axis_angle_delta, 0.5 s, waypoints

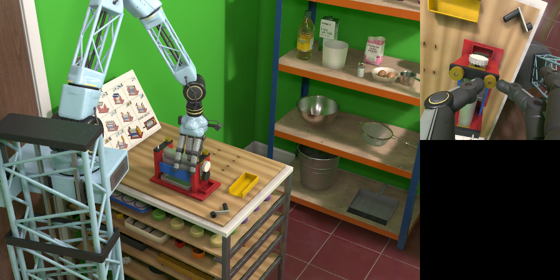R 428 -276 192, 0 0 -100, -99 11 0, 19, tips 0 -22 175, 30 95 176, 0 21 178, -30 104 173. Base. Camera -1330 -820 1347, 83 23 -51, 27 -96 0

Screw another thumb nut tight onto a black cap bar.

position: 0.0 -0.1 0.1; rotation: 0.00 0.00 1.00 64.1; gripper: 2.9; thumb: 0.0 -0.6 0.0; index: 0.0 2.3 -1.4; middle: 0.0 0.4 0.0; ring: 0.0 1.7 -1.3
base: 0.0 0.0 0.0
